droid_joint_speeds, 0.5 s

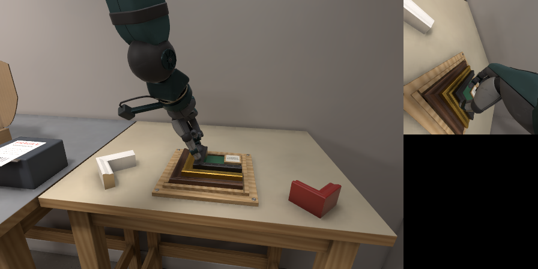R joints 17 41 122 -21 -39, 544 -154 71, 2 -40 -92, 97 24 -9, 23, tips 15 20 124, 15 74 125, 7 43 74. Torso joints 730. Camera 98 -302 296, 89 28 -36, 31 -95 2

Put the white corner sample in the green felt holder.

[-0.24, -0.18, 0.26, 0.00, 1.31, 0.76, 0.000, 0.000, 0.000, 0.000, 0.000, 0.000, 0.000, 0.000, 0.000, 0.000]
